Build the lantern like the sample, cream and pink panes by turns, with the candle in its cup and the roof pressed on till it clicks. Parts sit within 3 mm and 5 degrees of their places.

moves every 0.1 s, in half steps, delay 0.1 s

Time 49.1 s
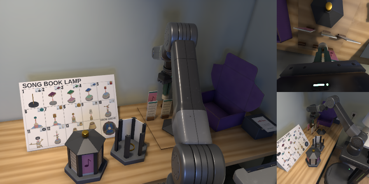C531 R552673540500600500420500440008e543569462

R445436430500474500500
R445450422498470500500
R446464411498470500500
R448474405500472500500
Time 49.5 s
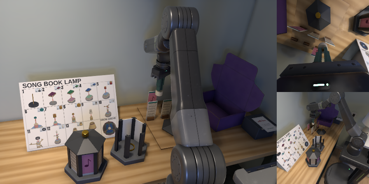C531 R540660525500600500434500425008e538554449

R447482399500474500500
R447486399500474500500
R447490399498474500500
R449494399498476500500
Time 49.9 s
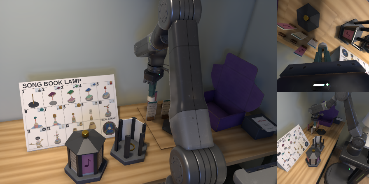C531 R529657504500600501450501413008e533541434

R449496399498478500500
R449498399500478502500
R449500399500478502500
R451504401500478500500
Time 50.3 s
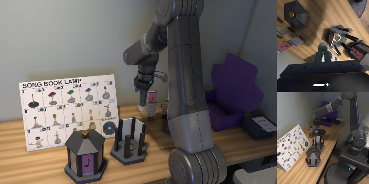C531 R517657483500600500465500406008e529534420

R456508411498480500500
R463512424498482500500
R475516450500488500500
R486518471500494500500
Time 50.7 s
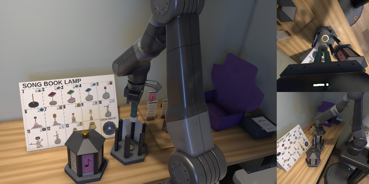C531 R508659466500600500479500402008e526529409

R495512488
hold
hold
R502498498
hold
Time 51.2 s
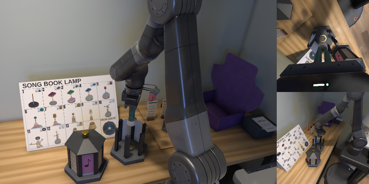C531 R507661463500600500480500402008e525530409

hold
R502500500
R504500500
hold
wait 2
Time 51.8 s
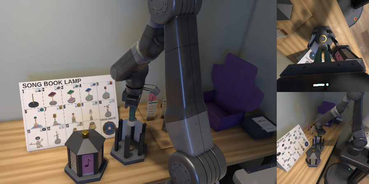C531 R508661464500600500480500402008e525530409

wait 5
R500516498
R498538498
R498560498
R500572498
R502580498
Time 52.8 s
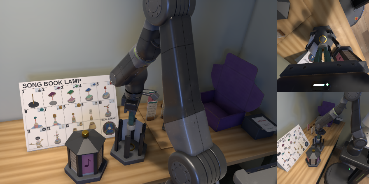C531 R507668463500600500480500402008e521533414

R502578498
R502566498
R502550500
R502536500
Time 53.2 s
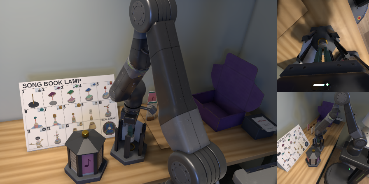C531 R507685463500600500480500402008e513542425

R500526498
R500518498
R502512498
R502506500
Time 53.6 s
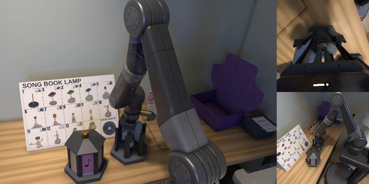C531 R507691463500600500480500402008e510546430

hold
hold
hold
R502498498500500502508
hold
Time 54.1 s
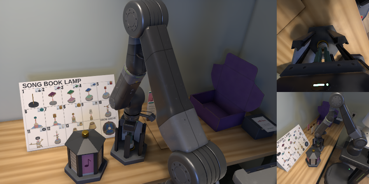C531 R507692464500600500480500402008e510547431

hold
R500500498
hold
hold
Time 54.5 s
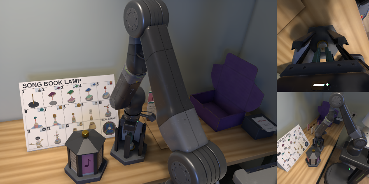C531 R507692463499600500480500402016e510547431

R502486498
R502466498
R502442498
R502420500
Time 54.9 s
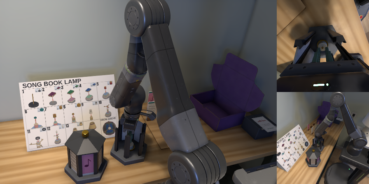C531 R507689463499600500480500402016e511545428

R502414500
R500422498
R502440502500498500508
R507458512
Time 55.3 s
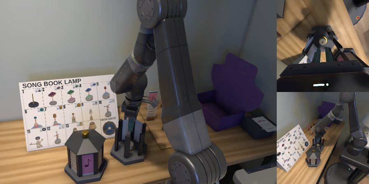C531 R507673463499600500480500402016e519535417

R516472529500494500500
R526480552500490500500
R535486574500488500500
R542490589502484500500
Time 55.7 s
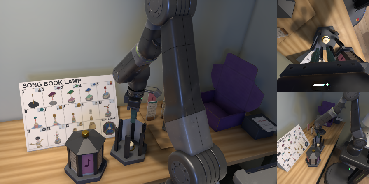C531 R510666470499600500485500401024e524533416

R542494589502484500500
R539498578502486500500
R537500576502484500500
R540500584502476500500
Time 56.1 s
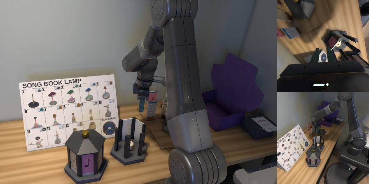C531 R519664488499600501496501400024e528537426

R544504593502470500500
R547506599504468500500
R544510593504470500500
R539514580502474500500
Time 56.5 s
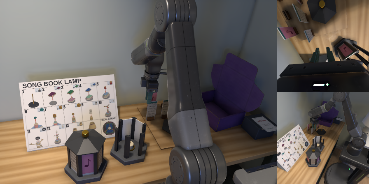C531 R527665505499600501513501401024e531545438

R530520558502480500500
R516522533502488500500
R507518514502494500500
hold
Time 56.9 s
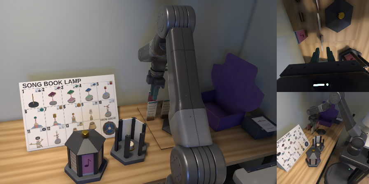C531 R534670521498600502531502405024e534553447

hold
hold
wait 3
R498498498
hold
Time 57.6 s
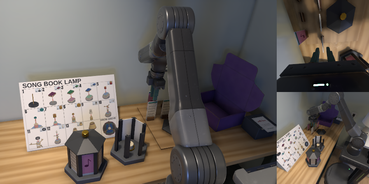C531 R535671522498600503532503405024e534554448

hold
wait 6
R502514498502500498497
R502530498
R500540498
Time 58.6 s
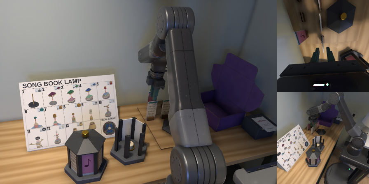C531 R535672522499600503532503405024e534554448

R500540498
R500536498500502500497
R500526498
R500512498500500500497
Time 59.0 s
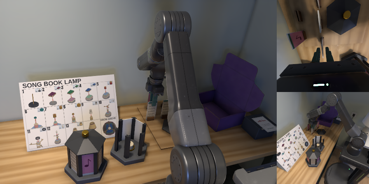C531 R535680522499600503531503405018e533558452

R500502498
hold
R500498498502500500497
hold
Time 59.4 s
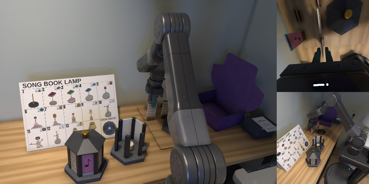C531 R535682522499600503531503405015e533559453

R500498498500500500497
hold
R500500500500500500497
R500498498
